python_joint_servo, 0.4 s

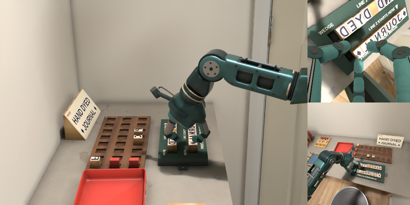R joints 41 -13 113 4 -66 122, 270 -255 73, -20 -48 -85, -97 -5 25, 34, tips 0 -26 153, 21 12 152, -22 13 153. Torso joints 781. Camera 713 736 601, -31 -87 -37, -94 35 -3
arm.servo_j([0.720, -0.219, 1.974, 0.062, -1.143, 2.128])
arm.gripper.move(0.034)
arm.move_thumb(0.000, -0.026, 0.153)
arm.move_index(0.021, 0.012, 0.152)
arm.move_middle(-0.022, 0.013, 0.153)
torso.move(0.781)

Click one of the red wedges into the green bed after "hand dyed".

arm.servo_j([0.527, -0.023, 1.799, -0.050, -1.168, 2.337])
arm.move_index(0.022, 0.013, 0.152)
arm.move_middle(-0.023, 0.013, 0.153)
